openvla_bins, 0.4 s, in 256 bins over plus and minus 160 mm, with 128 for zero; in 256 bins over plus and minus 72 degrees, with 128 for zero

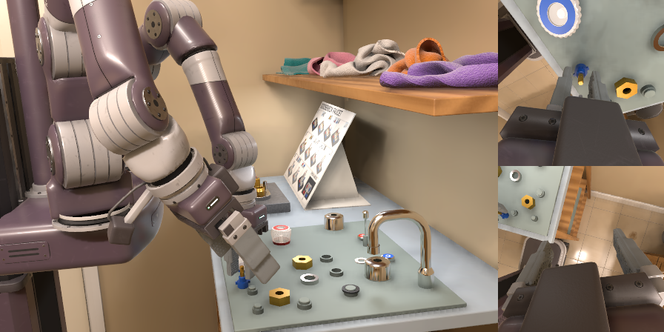R -8 111 614, 52 73 45, 53 14 -84, 94. L -13 192 918, 5 98 21, 86 6 -50, 28. Base. Camera 423, -6 -98 -21

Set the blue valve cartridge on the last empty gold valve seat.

128 128 128 128 128 128 255 128 122 127 128 128 128 1 128 128 128
